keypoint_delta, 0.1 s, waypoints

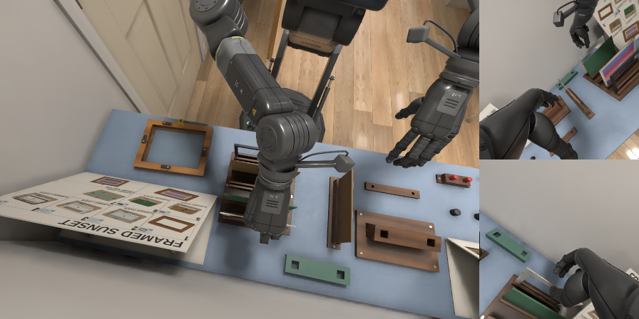R 69 510 52, 0 100 0, -18 0 -98, 23, tips 15 28 124, 23 66 125, 6 66 125, -10 40 66, -22 39 60. L 355 454 225, 0 100 0, 35 0 94, 96, tips 15 12 123, 21 -106 124, 4 -106 125, -13 -107 122, -28 -104 102. Base. Camera 1446, 1 94 35, 100 -1 0

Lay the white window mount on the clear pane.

R499507501502501499501501499t501499500i500501499m500499500r500500501l500500500 L500500500500500499500500499 B500500500
